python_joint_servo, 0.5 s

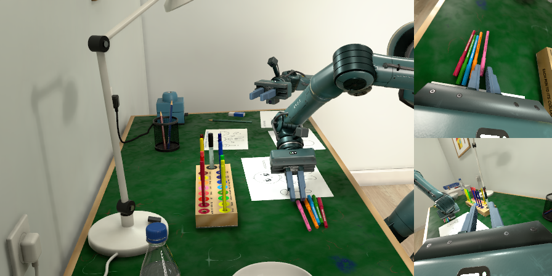R joints 31 54 -32 104 -48 29 -68, 539 -164 178, 54 84 0, 84 -54 -1, 26. L joints 103 8 -136 85 94 -96 -18, 465 218 24, -5 76 -65, 100 6 -1, 14. Torso joints 265. Base. Camera 624 1404 594, 5 -94 -33, -100 -3 -4
right.servo_j([0.533, 0.944, -0.563, 1.810, -0.839, 0.501, -1.188])
right.gripper.move(0.026)
left.servo_j([1.805, 0.143, -2.366, 1.486, 1.649, -1.682, -0.315])
left.gripper.move(0.014)
torso.move(0.265)
base.move(0.000, 0.000, 0.000)

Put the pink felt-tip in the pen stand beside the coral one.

right.servo_j([0.530, 0.942, -0.561, 1.809, -0.839, 0.502, -1.192])
left.servo_j([1.771, 0.179, -2.330, 1.491, 1.597, -1.707, -0.311])
torso.move(0.266)
